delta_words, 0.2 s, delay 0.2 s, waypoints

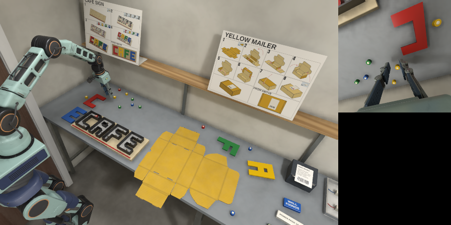R -375 913 1210, 14 98 12, -81 5 59, 33. Base. Camera 1760, 3 66 75, 100 -5 0

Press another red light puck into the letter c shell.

R right 12 down 6 away 52 tipaway 12 cw 6 tipright 10 B500500500
